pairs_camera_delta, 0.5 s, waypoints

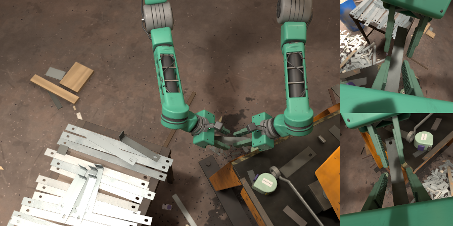R 196 94 1321, 75 37 55, -8 88 -48, 48. L 221 94 1317, -67 30 68, 9 -88 47, 29. Base. Camera 1895, -5 -44 -90

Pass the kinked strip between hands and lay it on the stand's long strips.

R: position x=+0 y=+0 z=+0 grip=-47 | L: position x=+0 y=+0 z=+0 rotation rx=+0.0 ry=-0.1 rz=+0.0 grip=-28 | base forward=+0 left=+0 turn_left=+0.0
